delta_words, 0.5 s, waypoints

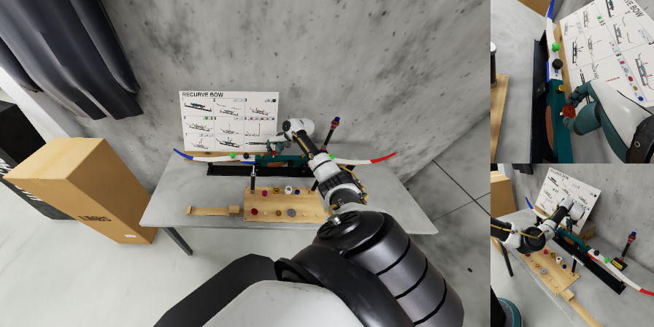R 152 598 638, 2 100 6, -82 -2 57, 26, tips 15 26 124, 24 66 126, 6 67 125, -10 43 56, -22 42 51. Base. Head -34 47. Camera 756, 0 73 68, 100 0 0

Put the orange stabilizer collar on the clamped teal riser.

R down 15 tipnear 4 tipleft 1 close 15t500507499i499496499m500497499r500500500l501500500 B500500500
